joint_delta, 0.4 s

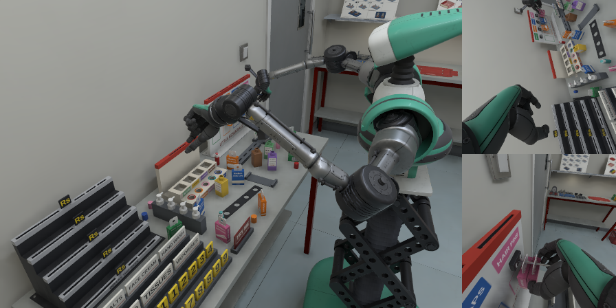R joints 103 47 -120 65 -123 75 -34, 640 -496 1005, 51 -14 -85, -27 -96 0, 45, tips 15 16 124, 21 78 125, 4 76 125, -12 71 121, -28 72 109. L joints 65 78 -29 90 99 -71 -74, 536 452 1250, 64 27 -72, -38 92 1, 24, tips 15 -20 124, 15 -74 126, 6 -43 74, -10 -40 66, -22 -39 59. Torso joints 314. Base. Camera 162 1148 1675, 30 -81 -51, -94 -34 -3

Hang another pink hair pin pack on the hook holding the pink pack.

R497499499500498498503485t501510499i500492499m500496499r500500500l500500500 L500500500500500500500501t500500500i500500499m500499500r500500499l500500500 B500500500
